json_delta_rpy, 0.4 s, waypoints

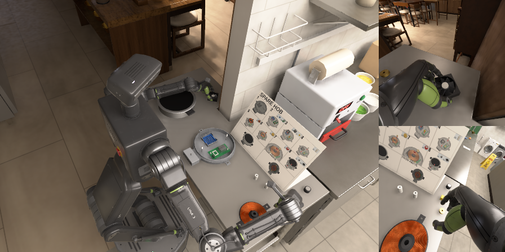R 443 -489 119, -2 26 -97, 99 10 1, 29, tips 15 16 124, 15 77 125, 6 44 74, -10 40 66, -21 39 59. L 626 278 19, 41 -40 -82, -70 -72 0, 37, tips 15 -10 124, 15 -80 125, 6 -44 68, -10 -40 60, -21 -40 54. Base. Camera -174 -710 1205, 35 54 -76, 85 -52 2

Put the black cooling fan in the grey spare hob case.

{"right": {"rotation": {"roll": 0.1, "pitch": 0.0, "yaw": -0.1}, "thumb": {"thumb_x": 0.1, "thumb_y": -0.1, "thumb_z": 0.0}, "index": {"index_x": 0.0, "index_y": 0.1, "index_z": 0.0}, "middle": {"middle_x": 0.0, "middle_y": 0.0, "middle_z": 0.1}, "ring": {"ring_x": 0.0, "ring_y": 0.0, "ring_z": 0.1}, "little": {"little_x": 0.4, "little_y": 0.1, "little_z": 0.1}}, "left": {"position": {"x": -20.1, "y": 9.1, "z": 31.8}, "rotation": {"roll": 0.1, "pitch": 0.1, "yaw": -2.1}, "grip": 0.23, "thumb": {"thumb_x": 0.5, "thumb_y": -13.7, "thumb_z": -1.0}, "index": {"index_x": 1.1, "index_y": 12.8, "index_z": -1.4}, "middle": {"middle_x": 0.0, "middle_y": 0.0, "middle_z": -4.5}, "ring": {"ring_x": -0.1, "ring_y": -0.8, "ring_z": -3.1}, "little": {"little_x": -0.2, "little_y": -0.8, "little_z": -3.0}}, "base": {"forward": -0.1, "left": 0.0, "turn_left": 0.0}}
